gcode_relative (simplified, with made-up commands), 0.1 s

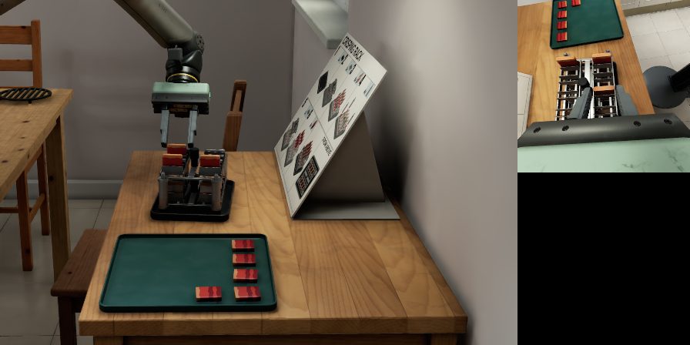R 533 201 118, -5 -71 -71, -100 8 0, 41. Base. Camera 600 -1338 564, 6 95 -31, 100 -5 2

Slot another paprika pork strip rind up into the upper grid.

G91 G1 X0.7 Y-2.2 Z5.9 A1.9 B-1.6 C-1.5 S40.6
